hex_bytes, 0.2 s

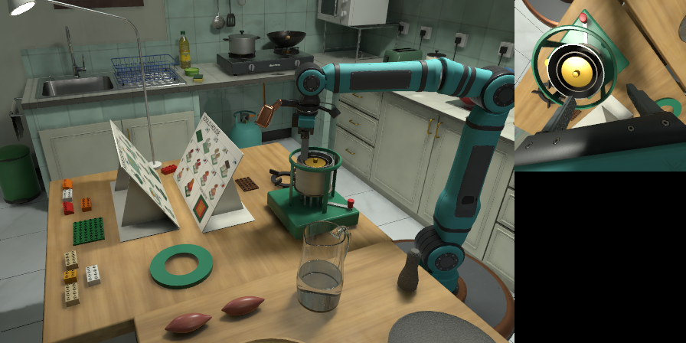R 155 535 1164, 0 100 0, -15 0 -99, 92. Base. Camera 811, 0 47 88, 100 -1 0

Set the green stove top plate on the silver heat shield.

621A0083F800800800601800800800
